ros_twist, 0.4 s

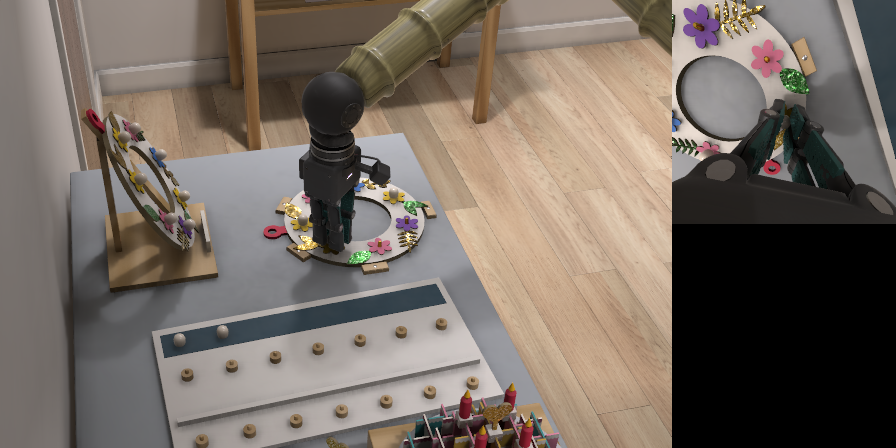R 736 -300 39, 0 -1 -100, 42 91 -1, 11. Camera 617 842 961, 8 -78 -62, -99 -11 1

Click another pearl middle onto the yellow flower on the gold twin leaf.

twist: {linear: {x: 0.000, y: -0.001, z: -0.021}, angular: {x: 0.00, y: 0.00, z: 0.00}}
gripper: {position: 0.000}
